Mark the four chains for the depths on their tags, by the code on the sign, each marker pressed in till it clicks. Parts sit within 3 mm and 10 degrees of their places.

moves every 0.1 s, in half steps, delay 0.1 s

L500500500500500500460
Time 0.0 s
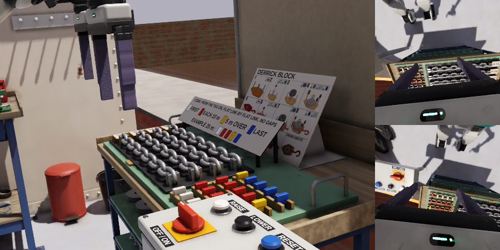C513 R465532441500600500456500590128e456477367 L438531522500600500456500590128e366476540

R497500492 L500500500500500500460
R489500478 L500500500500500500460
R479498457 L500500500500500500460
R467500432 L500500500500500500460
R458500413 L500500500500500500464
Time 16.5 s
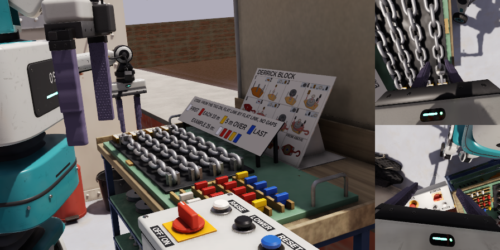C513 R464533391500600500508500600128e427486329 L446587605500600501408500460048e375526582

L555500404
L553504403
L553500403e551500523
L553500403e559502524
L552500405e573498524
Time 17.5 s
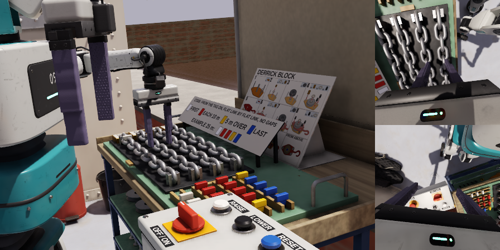C513 R464532391500600500508500600128e427487329 L475587551500600501408500460048e409524592

L553500403
L552500405
L552500405
L555500404e612488453
L553504403e604488448
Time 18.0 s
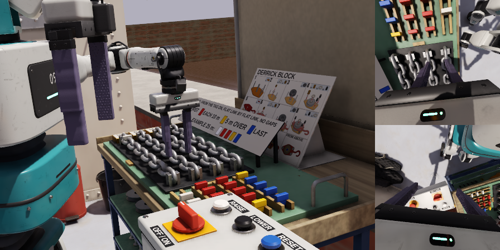C513 R464532391500600500508500600128e427487329 L489587524499600500408500460048e442522586

L550512410e594496441
L544520419e578504443
L533524440e552504459
L518526466
L508522486
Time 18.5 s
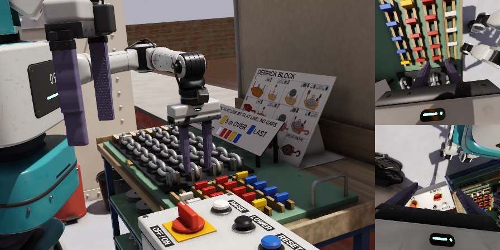C513 R464532391500600500508500600128e427487329 L501591503499600500408500460048e466521571

L503516497
L501508498
L500502500
hold
hold
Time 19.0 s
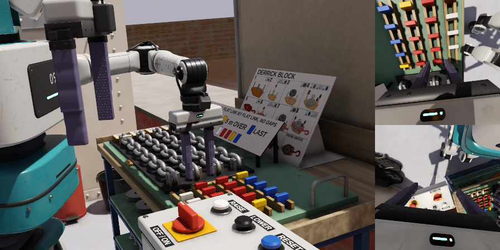C513 R464532391500600500508500600128e427487329 L501594502500600500408500460048e468522569

L502518501
L502536501
L500536500
L500526500
L499514502
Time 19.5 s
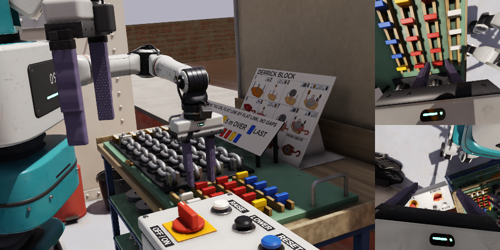C513 R464532391500600500508500600128e427487329 L502600502500600500408500460048e468524569

hold
hold
L500500500500502500460
L500500500500502500460
L500500500500500500460
L500500500500500500465
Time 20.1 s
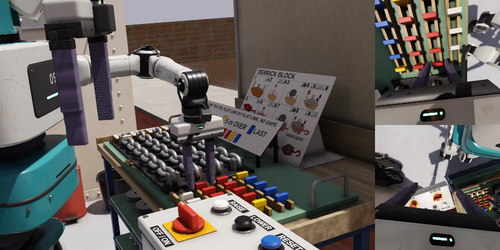C513 R464532391500600500508500600128e427487329 L501602503500600500408500461035e468525569

L501498498
L501484498
L500464500
L497438507
L490422518
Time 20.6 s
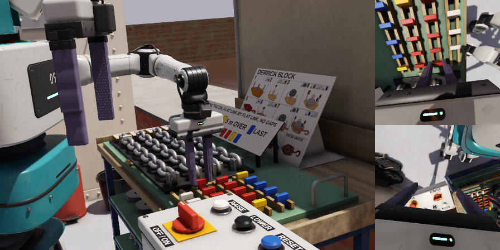C513 R464532391500600500508500600128e427487329 L502598502500600500408500461033e468524569

L473430545
L457450573
L450474590
L446492594
L445500596
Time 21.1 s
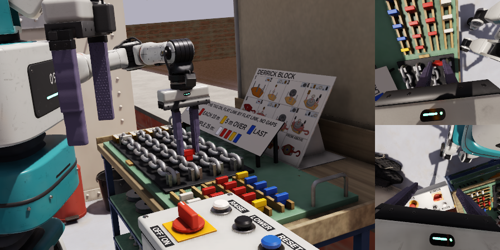C513 R464532391500600500508500600128e427487329 L493582517500600500408500461033e453520581

L445500596
L445500596
L446500594
L446500594
L445500596e386516498
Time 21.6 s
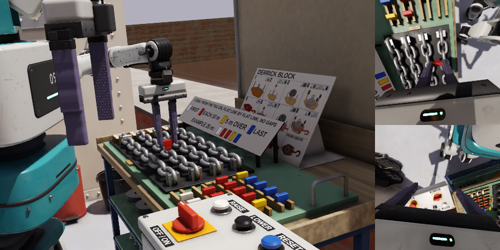C513 R464532391500600500508500600128e427487329 L478582544500600499408500461033e420522592

L445502596e392522490
L447500597
L448500595
L446502594
L445500596
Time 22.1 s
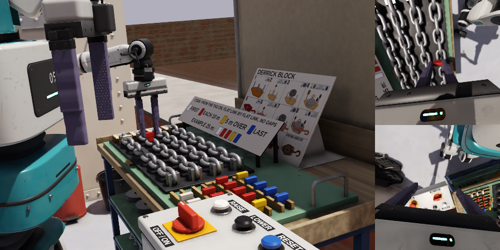C513 R464532391500600500508500600128e427486329 L464582571500600499408500461033e391527589

L446502594
L448508589e453484478
L456512581e462484482
L469514559e475496487
L481516535e486502492
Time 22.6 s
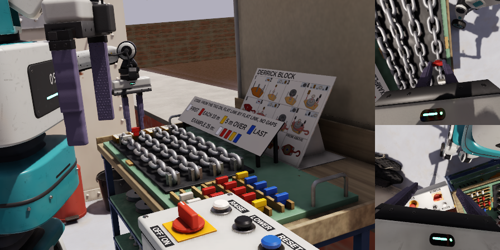C513 R464532391500600500508500600128e427487329 L449584596500600499408500461033e376525583

L490516518e497504497
Re501498498 L497512507e498502499
L499508502
hold
hold
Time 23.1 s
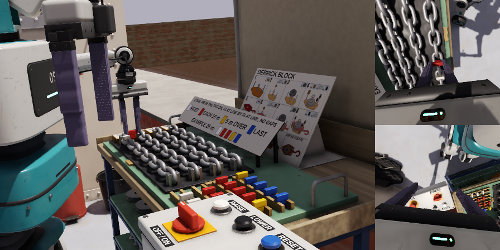C513 R464533391500600500508500600128e427487329 L446588601500600500408500461033e374525582

hold
L502512501
L502526501
L500534500
L500536500
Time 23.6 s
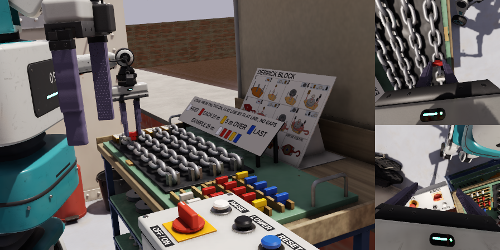C513 R464532391500600500508500600128e427487329 L447590601500600500408500461033e374525582

L500536500
L500534500e496508498
L500528500e496508498
L502532501e500508500
L502516501
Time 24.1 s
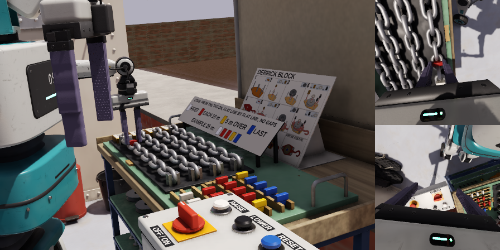C513 R463533390500600500508500600128e427487329 L446596601500600500408500461033e374526582

L502500501
L500496500
hold
L502496501
hold
